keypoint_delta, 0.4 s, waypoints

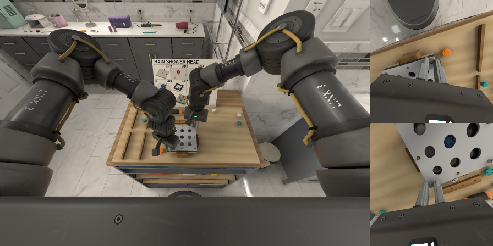R 54 557 383, 0 100 0, -98 0 21, 15. L -80 557 254, 0 100 0, -86 0 52, 15. Base. Head 0 54. Camera 648, 0 81 58, 100 0 0

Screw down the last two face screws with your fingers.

R500500500491501530508500468 L499501500499499467502499532 B500500499 E501499
